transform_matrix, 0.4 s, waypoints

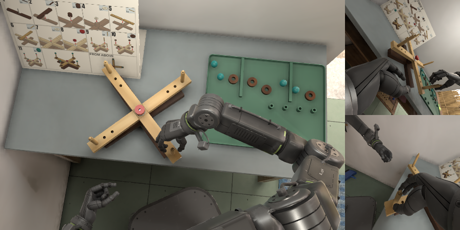R 327 -95 136, -36 14 -92, 50 87 -6, 31, tips 13 18 104, 20 61 105, 5 61 105, -8 34 56, -18 33 50. L 287 110 107, 1 -100 1, -91 0 41, 8, tips 12 -25 105, 13 -54 106, 6 -37 62, -8 -33 55, -18 -33 50. Base. Camera 187 -37 1130, 23 -10 -97, -40 -92 0
right matrix: -0.788 0.497 -0.365 0.327 0.481 0.866 0.141 -0.095 0.386 -0.064 -0.920 0.136; gripper: 0.031; thumb: 0.013 0.018 0.104; index: 0.020 0.061 0.105; middle: 0.005 0.061 0.105; ring: -0.008 0.034 0.056; little: -0.018 0.033 0.050
left matrix: 0.411 -0.911 0.007 0.287 0.013 -0.001 -1.000 0.110 0.911 0.411 0.012 0.107; gripper: 0.008; thumb: 0.012 -0.025 0.105; index: 0.013 -0.054 0.106; middle: 0.006 -0.037 0.062; ring: -0.008 -0.033 0.055; little: -0.018 -0.033 0.050
base: 0.000 0.000 0.000

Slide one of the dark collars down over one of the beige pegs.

right matrix: -0.787 0.497 -0.365 0.327 0.480 0.866 0.142 -0.095 0.386 -0.064 -0.920 0.136; gripper: 0.059; thumb: 0.012 -0.011 0.103; index: 0.014 0.089 0.104; middle: 0.005 0.036 0.063; ring: -0.009 0.034 0.055; little: -0.017 0.033 0.049
left matrix: 0.411 -0.912 0.007 0.287 0.012 -0.002 -1.000 0.110 0.912 0.411 0.011 0.107; index: 0.012 -0.054 0.106; ring: -0.009 -0.033 0.055
